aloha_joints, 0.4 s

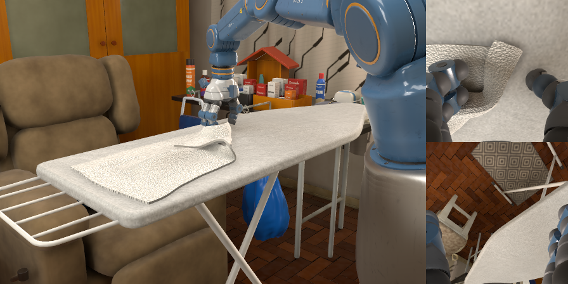R joints -23 35 6 101 -25 57 -46, 439 3 1092, 0 0 -100, 0 100 0, 115, tips 0 -72 116, 15 70 117, -15 70 117. L joints 9 74 -35 35 16 65 112, 639 380 915, 5 2 -100, 71 -70 2, 58, tips 0 41 116, 16 -37 118, -15 -42 115. Torso joints 246. Camera -496 401 1179, 96 0 -28, 0 -100 -1
[0.162, 1.288, -0.616, 0.612, 0.282, 1.138, 1.949, 0.51, 0.000, 0.041, 0.116, 0.016, -0.037, 0.118, -0.015, -0.042, 0.115, -0.400, 0.604, 0.104, 1.757, -0.439, 1.002, -0.800, 1.00, 0.000, -0.072, 0.116, 0.015, 0.070, 0.117, -0.015, 0.070, 0.117, 0.246]

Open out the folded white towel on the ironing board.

[0.162, 1.301, -0.617, 0.577, 0.282, 1.160, 1.963, 0.51, 0.000, 0.041, 0.116, 0.016, -0.040, 0.117, -0.015, -0.040, 0.117, -0.400, 0.604, 0.104, 1.756, -0.439, 1.002, -0.800, 1.00, 0.000, -0.072, 0.116, 0.015, 0.070, 0.117, -0.015, 0.070, 0.117, 0.246]
